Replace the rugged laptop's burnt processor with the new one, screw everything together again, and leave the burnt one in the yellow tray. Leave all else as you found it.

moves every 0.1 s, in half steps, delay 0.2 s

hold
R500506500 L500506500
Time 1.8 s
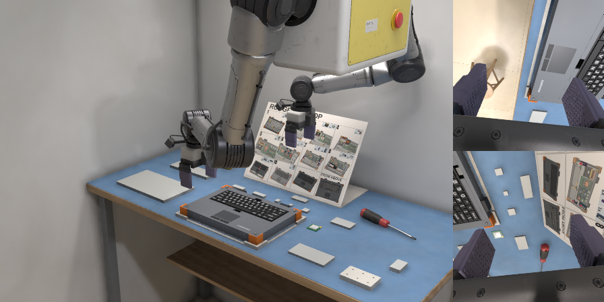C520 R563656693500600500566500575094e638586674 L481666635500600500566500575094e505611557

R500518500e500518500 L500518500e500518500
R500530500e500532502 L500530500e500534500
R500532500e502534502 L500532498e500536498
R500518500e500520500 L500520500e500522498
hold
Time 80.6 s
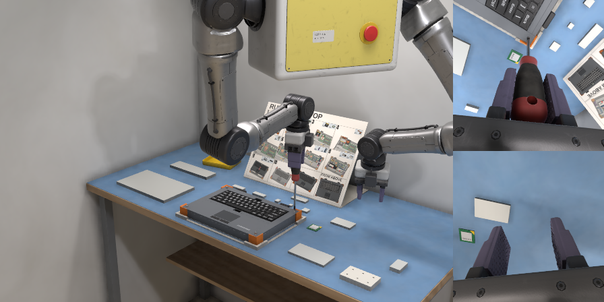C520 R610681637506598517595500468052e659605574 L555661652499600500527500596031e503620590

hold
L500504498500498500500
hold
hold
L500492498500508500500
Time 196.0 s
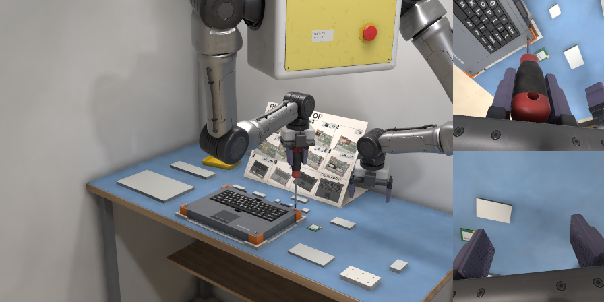C520 R610681638505598517595500468094e658605575 L556659652500600500599500511032e501619592

L500506500500526500500
L500506500500558500500
L500504498500592500500
L500504498500608500500
L500504498500612500500
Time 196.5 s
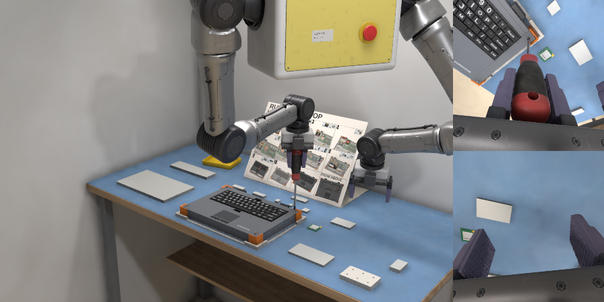C520 R610681638505598517595500468094e658605575 L555661652500600500599500489031e498618595

L500504498500612500500
L500504498500612500500
L500504498500612500500
L500504498500612500500e470462556
L500504498500612500500
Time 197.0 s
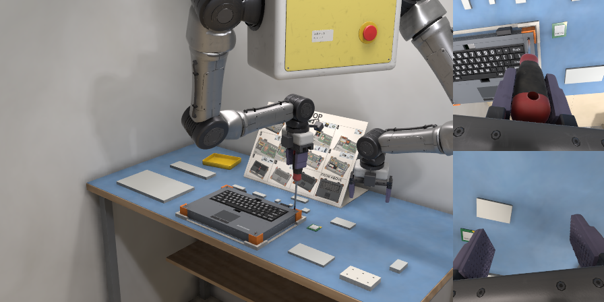C520 R610681638505598517595500468094e658605575 L555661652500600500543500410031e487612607

L500504500500614500500
L500504498502614500500
L500504498502612500500
L500504500502612500500
L500504500502612502500
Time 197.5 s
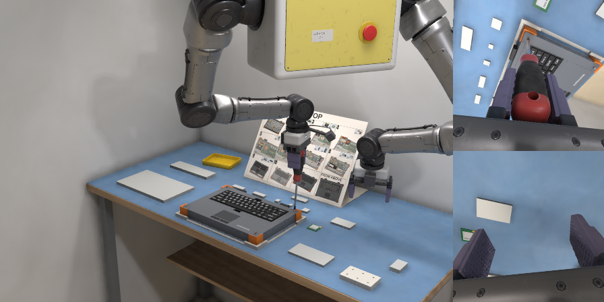C520 R610681638505598517595500468094e658605575 L555661652500600499445500417031e481602621

L500504500502612500500
L498504500502612500500
L500504500502612500500
L500504500502612500500
L500504502502612500500
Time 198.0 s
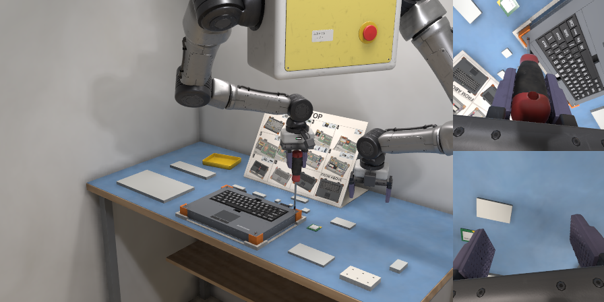C520 R609681638505598517595500468094e658605575 L555661652500600499400500504031e480591632

L500504502502606500500
L500504500502568500500
L500504500502526500500
hold
hold
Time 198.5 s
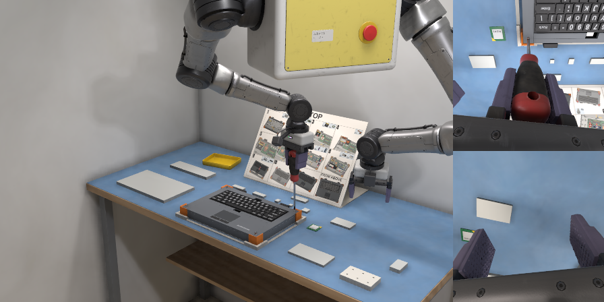C520 R610681638505598517595500468094e658605575 L555661652500600499441501581031e482581640

L502504500502452500500
L502504500502404500500
L502504500502384500500
L500504500502384498500
L500504502502384498500
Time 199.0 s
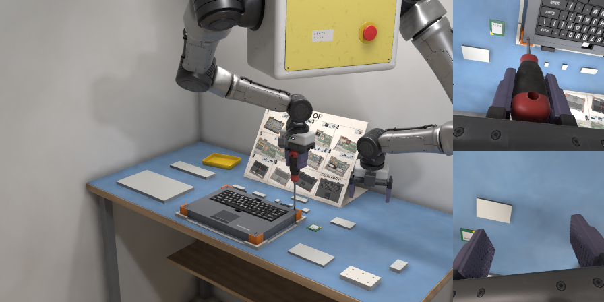C520 R610681638505598517595500468094e658605575 L555661652499600500419500559031e481584638

L500504502502382498500
L502504502502382500500
L500504502502382500500
L500504502502382500500
L498504502502382498500
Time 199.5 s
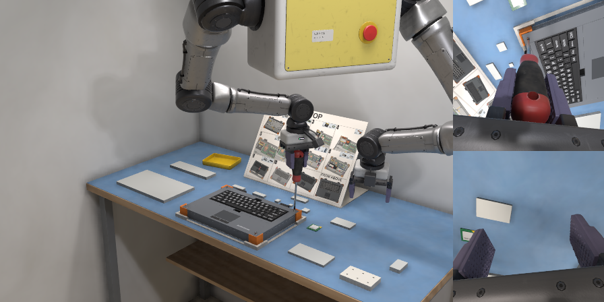C520 R610681638505598517595500468094e658605575 L556661652500600500409500458031e480596627

L500504502502384498500
L500504502502382500500
L500504502500382500500
L498504500500382498500
L498504500502382498500
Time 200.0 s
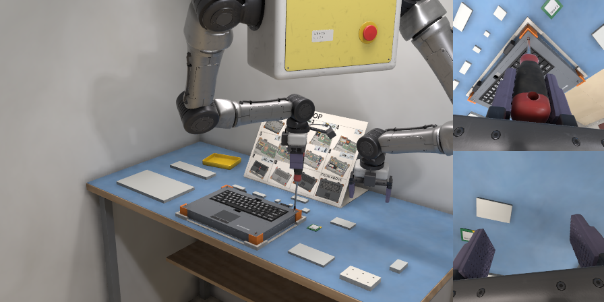C520 R610681638505598517595500468094e658605575 L556661652500600500493500400031e484607615

L500504500502382500500
L500504500500382500500
L498504500500382498500
L498504500502382498500e544524448
L500504500502382500500
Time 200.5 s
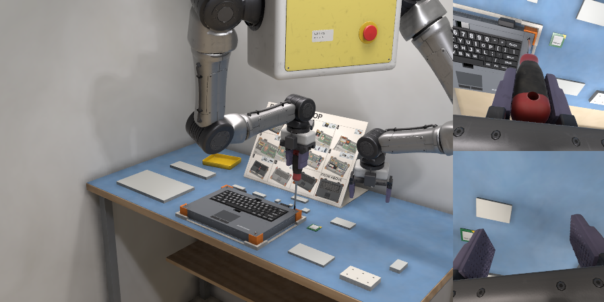C520 R610681638505598517595500468094e658605575 L556661652499600500584501446031e493616601

L500504500500382500500
L498504498500390498500
L498504498502430498500
L500504498500472500500
hold
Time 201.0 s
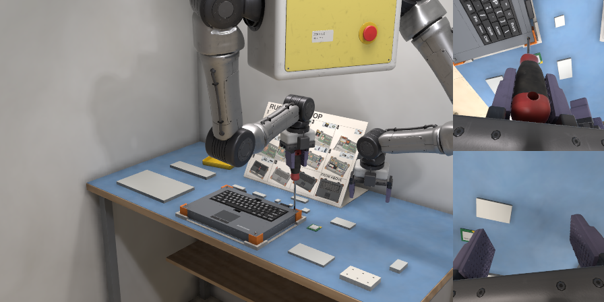C520 R610681638505598517595500468094e658605575 L555661652500600500589500546031e506621587

hold
L498504498500460500500
L498504498500428500500e535500472
L500504498500444500500
hold
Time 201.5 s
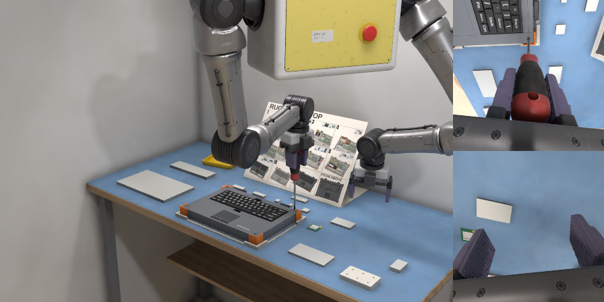C520 R609681638505598517595500468094e658605575 L555661652500600500577500564031e510621585

hold
L500504498500498500500
hold
L500502498500500500500
L500492498500508500500
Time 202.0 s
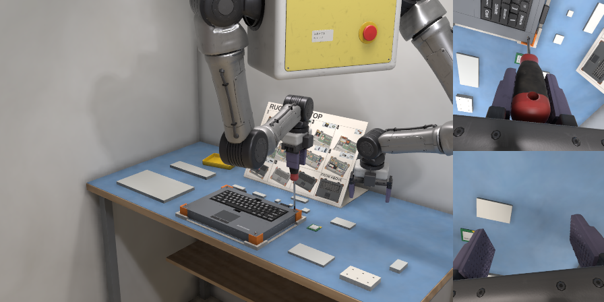C520 R610681638505598517595500468094e658605575 L555661652500600500559500581031e514621582

L496482502500512500500
L478482519500496500500
L456488540500476500500
L433494559500466500500
L416498575500464500500
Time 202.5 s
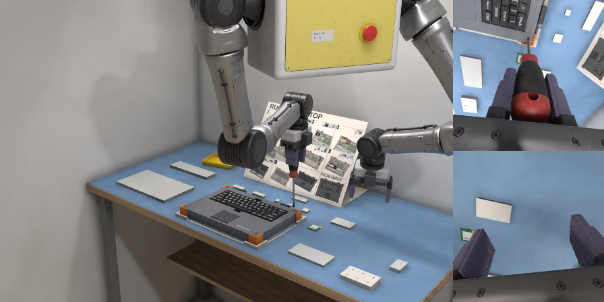C520 R610681638505598517595500468094e658605575 L553659654500600500561500579031e512621583

L402498586500464500500e469488556
L394498593500466500500
L389498598502466500500
L393498596502466500500
L398498589500466502500
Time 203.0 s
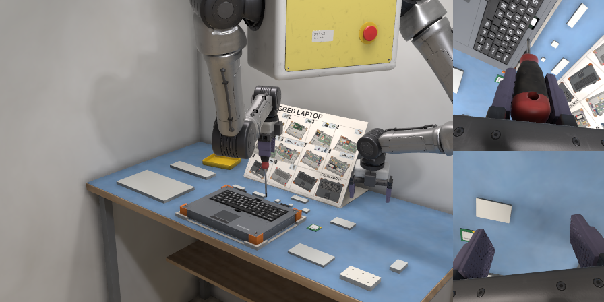C520 R610681638505598517595500468094e658605575 L531658674500600500533500594031e507618596

L407500580500466502500
L425502565502466502500
L445504549502468500500
L471506526500478500500
L491506509
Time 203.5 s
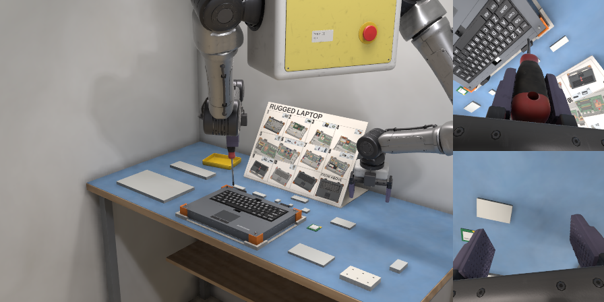C520 R609681638505598517595500468094e658605575 L505658696500600500502500600031e499609614

hold
hold
hold
L500508498
L500516498500502500500
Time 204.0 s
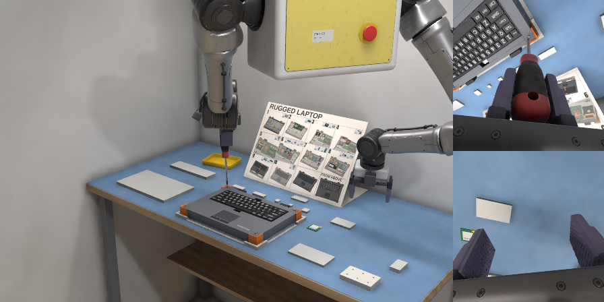C520 R610681638505598517595500468094e658605575 L501659699500600500492500600031e498606618

L500514500500510500500
L500506500500526500500
L500506500500562500500e472498501
L502506500502598500500
L500504500500614500500
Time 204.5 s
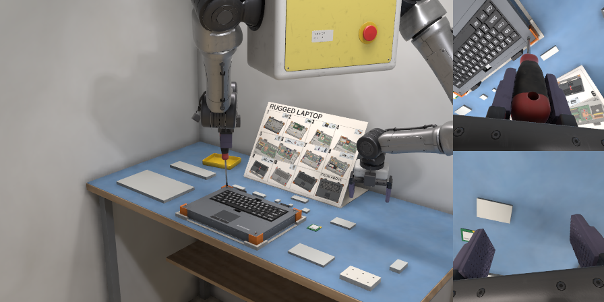C520 R610681638505598517595500468094e658605575 L501661699500600500506500600031e498606618

L502504500500618500500
L502504500500620500500
L500504500500620500500
L502504500500620500500
L502504500500618500500
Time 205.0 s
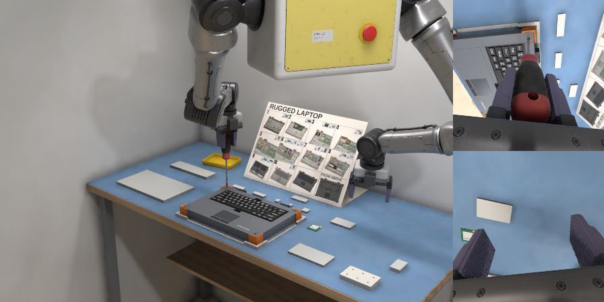C520 R609681638505598517595500468094e658605575 L501661700500600500590501544031e488604620

L502504498500618498500
L500504498500620498500
L502504498500620500500
L502504498500618500500
L502504498500620500500e469480512
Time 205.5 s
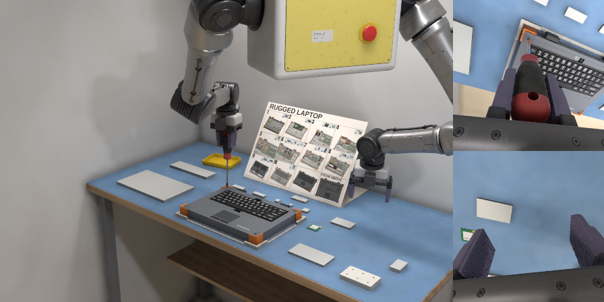C520 R609681638505598517595500468094e658605575 L501661700500600500581500441031e480601622

L500504498500620500500
L500504498500620500500
L500504498500620500500
L500504498500618500500
L500504498500620500500
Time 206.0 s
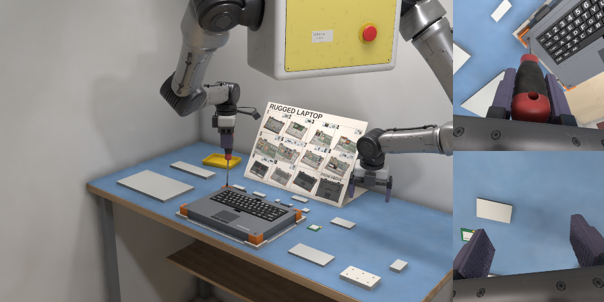C520 R610681638505598517595500468094e658605575 L502661699500600500485500401031e473596625

L500504498500620500500
L500504500500618500500
L500504500500618500500
L500504498502612500500
L500504498502572500500
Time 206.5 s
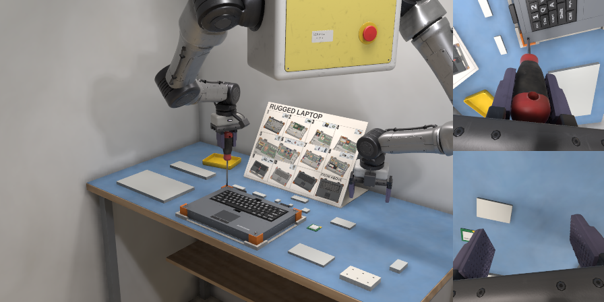C520 R609681638505598517595500468094e658605575 L501661699500600499405500467031e469591628

hold
hold
L500504500500502500500
hold
hold
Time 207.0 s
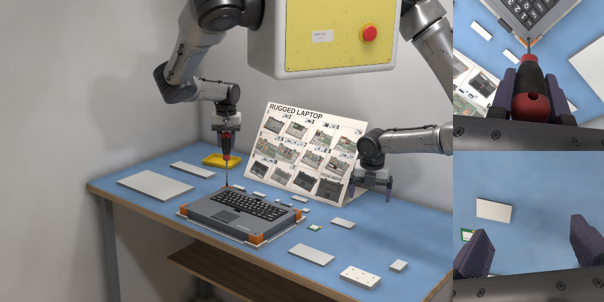C520 R610681638505598517595500468094e658605575 L501661699500600500400500509031e467589630

L502504500502452502500
L502502500502404502500
L500502500502384500500
L500502500502384500500
L500502500500384500500
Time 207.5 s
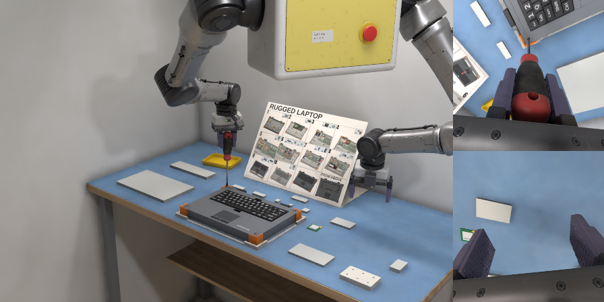C520 R610681638505598517595500468094e658605575 L502661699500600500406500467031e468590629

L500502500500382500500
L500502500500382500500
L500502500500384500500
L500502500500384500500e517514490
L500502500502384500500
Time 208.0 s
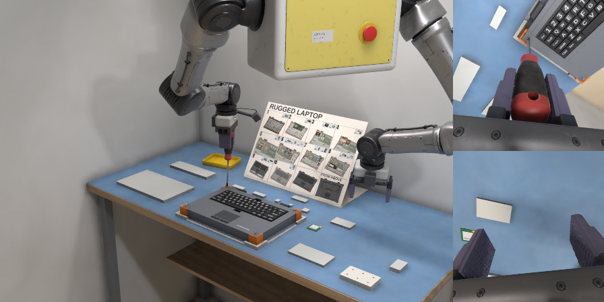C520 R610681638505598517595500468094e658605575 L502661699500600500484500401031e472596625

L500502500500384500500
L500502500500384500500
L500502500500384500500
L500502500502384500500
L500502500502384500500
